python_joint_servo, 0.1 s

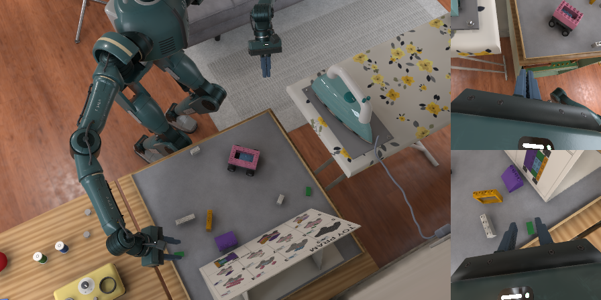R joints 100 73 -117 44 -34 68 -79, 510 -610 63, 53 40 -75, 59 -81 0, 38. L joints 73 48 -64 124 -108 69 23, 453 71 129, 42 -50 -75, -77 -63 -1, 3. Torso joints 239. Base. Camera 779 -800 1391, -21 38 -90, 86 51 1
right.servo_j([1.745, 1.279, -2.035, 0.762, -0.593, 1.193, -1.386])
right.gripper.move(0.038)
left.servo_j([1.279, 0.831, -1.121, 2.165, -1.890, 1.210, 0.407])
left.gripper.move(0.003)
torso.move(0.239)
base.move(0.000, 0.000, 0.000)

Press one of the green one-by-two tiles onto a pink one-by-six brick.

right.servo_j([1.656, 1.238, -2.016, 0.689, -0.525, 1.194, -1.452])
left.gripper.move(0.007)
